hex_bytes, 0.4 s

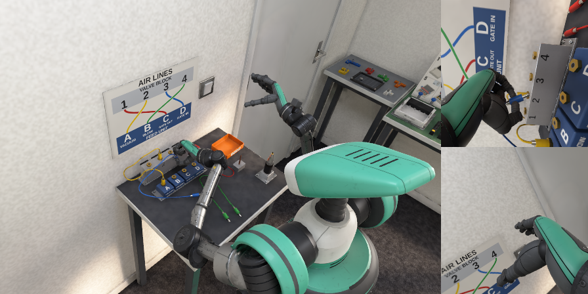R 179 624 978, -93 20 30, 19 -43 88, 96, tips 15 -12 123, 21 106 124, 4 106 125, -13 107 122, -28 104 102. L -81 960 952, -78 62 -4, 31 33 -89, 1, tips 18 -34 106, 19 -56 108, 7 -45 63, -10 -42 56, -22 -42 51. Base. Camera 1076, 8 68 73, 99 -11 0

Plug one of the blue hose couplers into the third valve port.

8008008008008008000008008008008008008008008008008008008008008008007D74E57FFA2557ACD8FEA800800800800800800800800800800800800800800800800800800
